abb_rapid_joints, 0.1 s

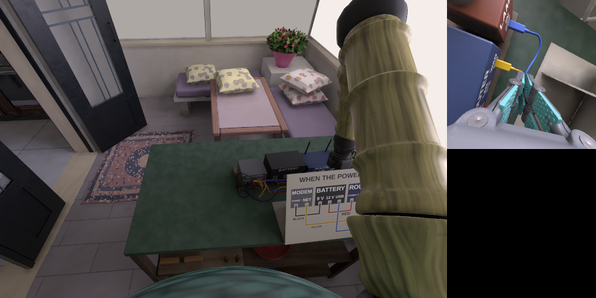R joints 116 18 -30 100 28 -20 34, 585 -642 86, -10 -14 -99, -100 -1 10, 3. Torso joints 761. Base. Head -12 45. Camera 130 -18 851, 69 -15 -71, -21 -98 0
MoveAbsJ [116.5,17.8,-29.6,99.5,27.8,-20.4,33.8], vmax, fine, tool0;
g_MoveTo 3.2;
Set_torso [760.5];
Set_base [0.0,0.0,0.0];
Set_head [-12.1,45.1];

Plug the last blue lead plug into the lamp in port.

MoveAbsJ [116.4,18.2,-29.9,99.1,27.5,-20.6,33.6], vmax, fine, tool0;
g_MoveTo 0.1;
